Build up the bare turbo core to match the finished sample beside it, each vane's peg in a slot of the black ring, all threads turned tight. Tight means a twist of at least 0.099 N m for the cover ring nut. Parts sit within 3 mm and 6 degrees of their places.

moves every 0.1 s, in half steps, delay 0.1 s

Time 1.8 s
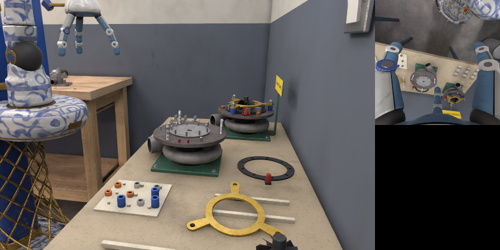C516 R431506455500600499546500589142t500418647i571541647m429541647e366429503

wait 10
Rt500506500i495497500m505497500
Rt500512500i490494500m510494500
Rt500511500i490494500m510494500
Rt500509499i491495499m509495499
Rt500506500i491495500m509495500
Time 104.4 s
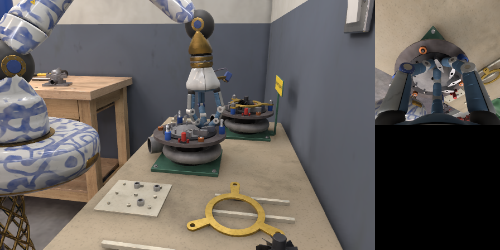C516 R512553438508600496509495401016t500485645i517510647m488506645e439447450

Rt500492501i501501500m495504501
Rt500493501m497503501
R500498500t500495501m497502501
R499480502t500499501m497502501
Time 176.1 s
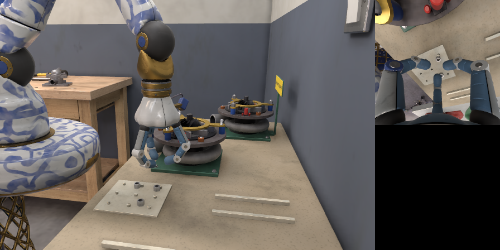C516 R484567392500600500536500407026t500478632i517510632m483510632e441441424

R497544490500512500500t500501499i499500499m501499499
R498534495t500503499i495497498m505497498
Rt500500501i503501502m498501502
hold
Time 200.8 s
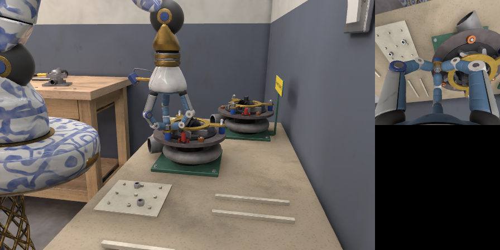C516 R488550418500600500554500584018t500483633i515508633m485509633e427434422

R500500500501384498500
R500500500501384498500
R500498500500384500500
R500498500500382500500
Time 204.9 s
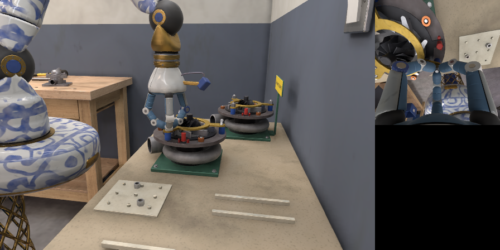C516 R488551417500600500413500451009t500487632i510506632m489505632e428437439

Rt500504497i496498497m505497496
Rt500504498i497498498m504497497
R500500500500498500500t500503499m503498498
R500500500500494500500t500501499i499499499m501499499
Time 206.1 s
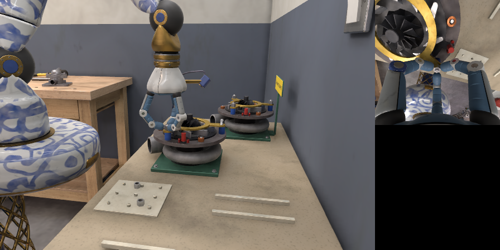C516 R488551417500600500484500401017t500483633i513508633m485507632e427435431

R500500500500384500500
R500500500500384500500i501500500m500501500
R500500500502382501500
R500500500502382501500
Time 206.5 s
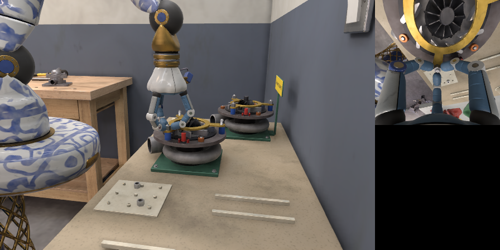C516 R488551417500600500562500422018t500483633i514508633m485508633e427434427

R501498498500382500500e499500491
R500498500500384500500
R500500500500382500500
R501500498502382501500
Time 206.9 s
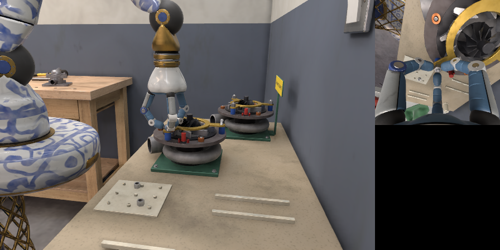C516 R488551417500600500600500505018t500483633i514508633m485508632e427434425

R498500499502382501500
R500500500500382500500
R500500500500382500500
R500498500500382500500
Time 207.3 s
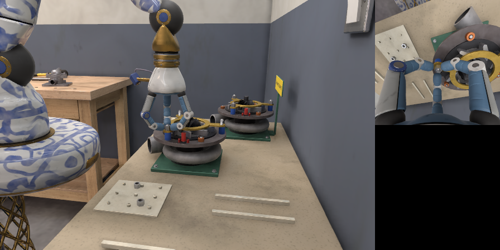C516 R488551417500600500562500578018t500483633i514508633m485508632e427434422

R500498500503384499500
R500500500503382499500
R500500500500384500500
R500500500500382500500
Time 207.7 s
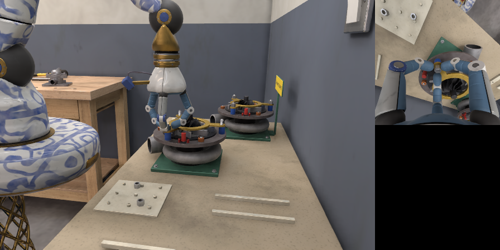C516 R488551417500600500494500600018t500483633i514508633m485508632e427434419

R500500500500382500500
R501500498500382500500
R500498500500390500500
R500498500501430498500
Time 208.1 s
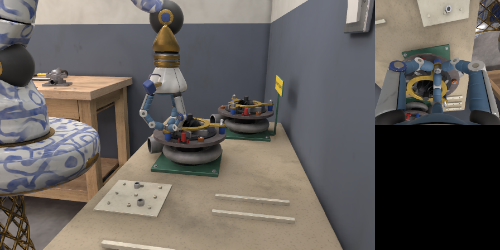C516 R488551417500600500422500562018t500483633i514508633m485508632e427434416

R498500499501472498500
hold
R500500500
Rt500503500i497499500m502499500
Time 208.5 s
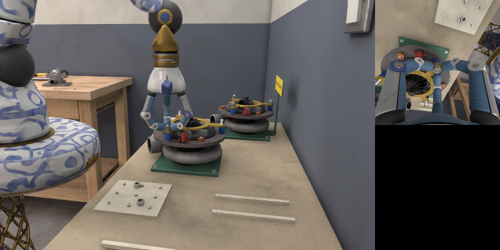C516 R488551417501600500410501544017t500483633i514508633m485508632e427434416

Rt500505500i495498500m504498500
R499500502500504500500t500505500i495497500m504498500
R499500502500514500500t500505500i496497500m504498500
R500500500500526500500t500500499i499499499m501500499
R500500500499548502500t500505495i492495493m508495494e502502511
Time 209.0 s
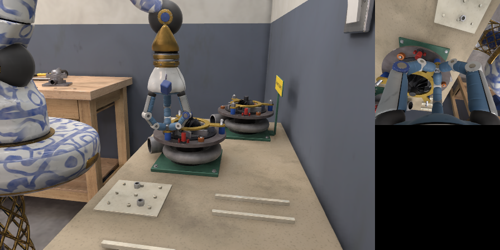C516 R488551417501600500415501552010t500487633i510506634m488507633e427434416

R500502500499572502500t500511491i485491486m515491487
R500500500500592500500t500515489i480489482m519488482
R500498500500606500500i481490483m518489484
R500498500500612500500
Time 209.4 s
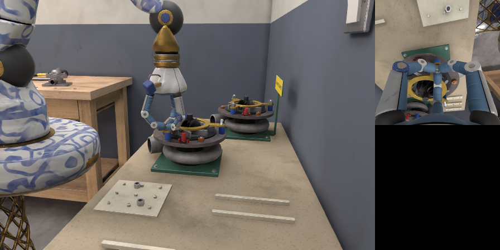C516 R488551417500600500461500592008t500488631i509505632m489507632e427434418

R500498500500612500500
R500498500500612500500
R502498501500612500500
R501498498497612501500
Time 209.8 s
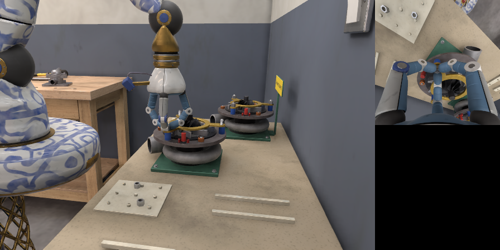C516 R488551418500600500530500595008t500489631i509506632m489507632e427434420

R501498498499612502500
R501498498500612500500e501500520
R501498498500612500500
R501500498498612499500
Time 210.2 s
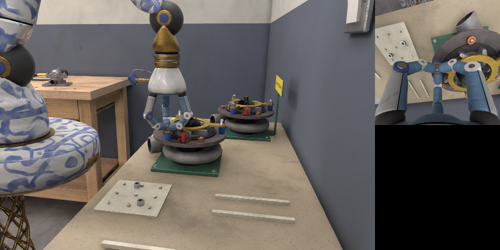C516 R488551418500600500589500545008t500489632i510506632m489507632e427434424

R501500498500614500500
R499500497500614500500
R499500497499614502500
R499500497499612502500t500513490i481490483m518488483
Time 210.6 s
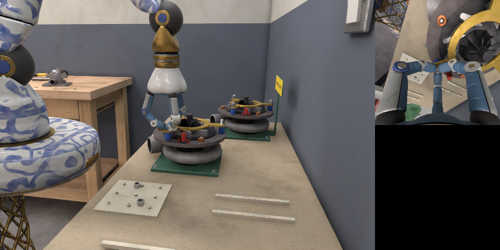C516 R488551418500600500590500457008t500489632i510506632m489507632e427435427

R499500497500612500500
R499500497500612500500
R499500497499612502500
R497500497499612502500
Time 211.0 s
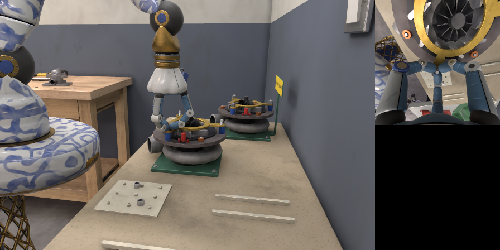C516 R488551418500600500541500409008t500489632i510505632m489507632e428435430

R496500499499610502500e499506527
R496500499500602500500
R496500499500588500500
R498500499499570502500
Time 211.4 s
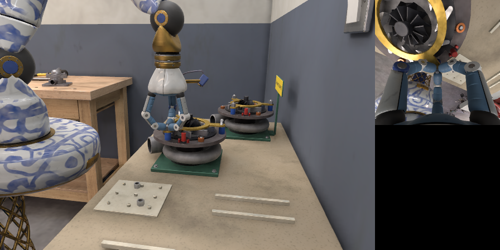C516 R488551417500600500467501406008t500488632i510505632m489507632e428436434

R497500501499556502500
R497498501500548500500
R497500501500546500500
R497500501499546502500
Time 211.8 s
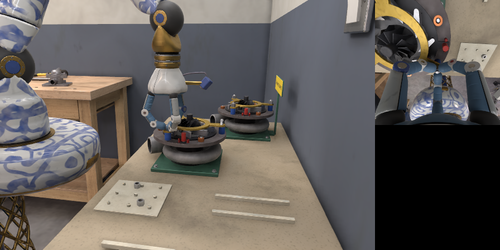C516 R488551417500600500430500429008t500488632i510505632m489507632e428437437

R497500501499544502500
R497500501500536500500
R497500501500524500500
R500500500500498500500i479491482m517486483
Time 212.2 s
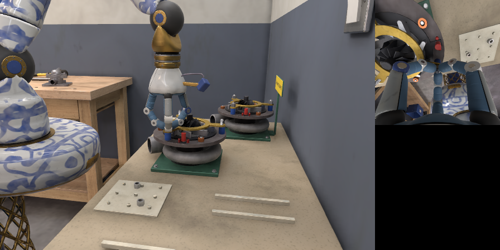C516 R488551417500600500415500447008t500488632i510505632m489507632e428438439

hold
hold
hold
R500500500500502500500
Rt500512491i481492484m516488485
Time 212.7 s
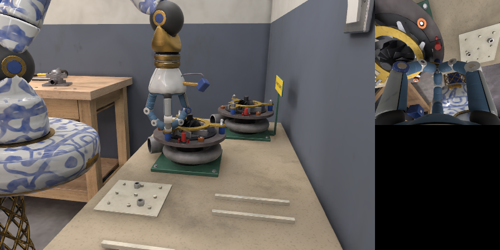C516 R488551417500600500417500445008t500488632i510505632m489507632e428437439

Rt500506496i491496494m508494494
Rt500499500i499500500m501500500
Ri501500500m499500500
Rt500498500i502501500m498501500
Rt500498500m498501500
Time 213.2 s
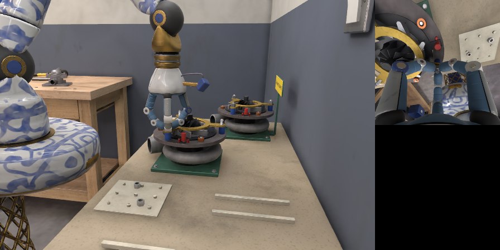C516 R488551417500600500416500445012t500486632i512506632m488508632e428437439

Rt500496500i503502500m497502500
Rt500494500i506504500m495502500
Ri505504500m496501500
hold
R500498500i501501500
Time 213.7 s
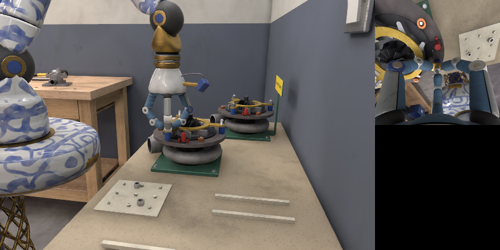C516 R488551417500600500416500445023t500480632i517509632m483510632e428438439

R498484499
R497466497t500500501
R488462485500492500500
R477470468500484500500
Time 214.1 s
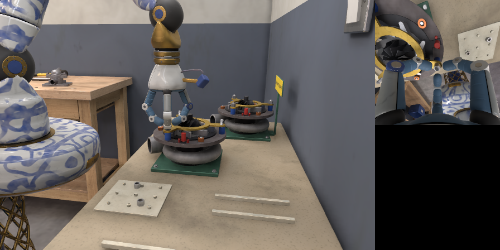C516 R488547417500600500416500445024t500480632i517510632m483510632e424435436

R463494448500470500500
R452522432500454500500
R448554426500442500500
R451578429500436500500
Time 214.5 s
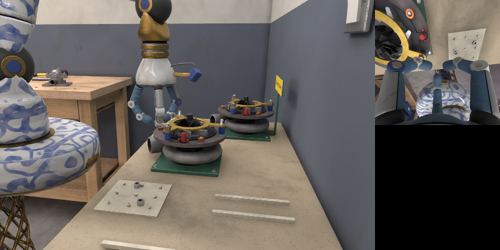C516 R480548405501600500433501426024t500480633i517510632m483510632e422433428

R461590443500440500500
R474590461500446500500
R486576480498460499500
R493560491498478499500
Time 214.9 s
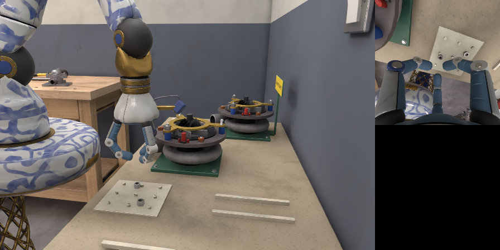C516 R472566395500600501468501405024t500480633i517510632m483510632e436438424

R497534497500492500500
hold
R500500500
hold
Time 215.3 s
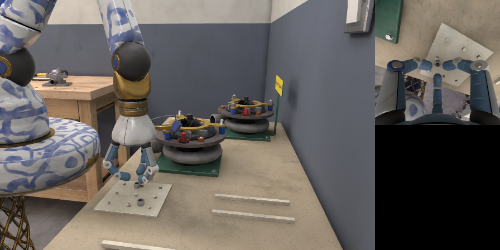C516 R472572394500600500474500403024t500480633i517510632m483510632e440440423

hold
R502506501
R502516501500498500500
R502522501
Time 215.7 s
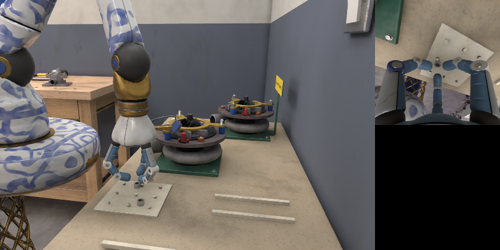C516 R472574394500600500475500403024t500480633i517510632m483510632e441441423

R500522500
R500514500
hold
hold
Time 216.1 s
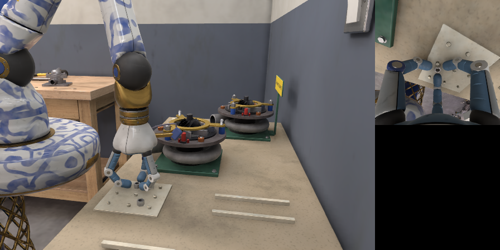C516 R472577394500600500475500403024t500480633i517510632m483510632e444443422

Rt500501500i499500500m501500500
Rt500505500i496498500m504498500
hold
Rt500505500i496497500m504497500
Rt500504500i496497500m504497500
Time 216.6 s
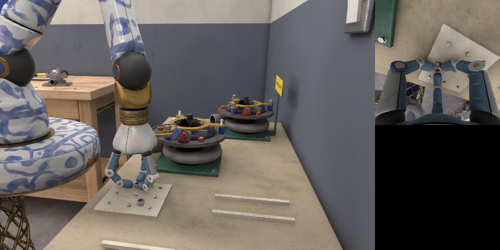C516 R472577394500600500475500403014t500486633i513508633m487508633e444443422

Rt500504500i496497500m504497500
Rt500504500i496498500m504498500
Rt500502498i497499498m503499498
Rt500505496i493496494m507496494
Rt500508493i488493490m512493490
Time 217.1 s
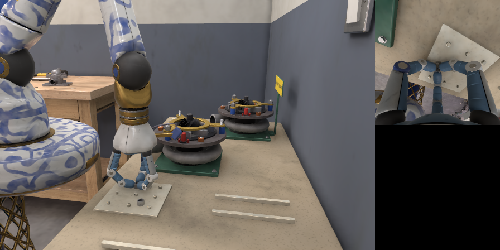C516 R472577394500600500475500403009t500488632i511506632m489506633e444443422

hold
R500494500
R500486500500498500500
R503466503500488500500
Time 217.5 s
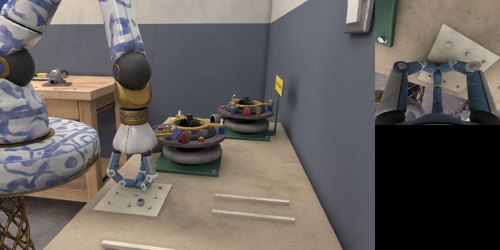C516 R472576394500600500475500403008t500489632i511506632m489506632e443442422

R508444507500474500500
R515436512500444500500
R521442514500412500500
R527450518500392500500
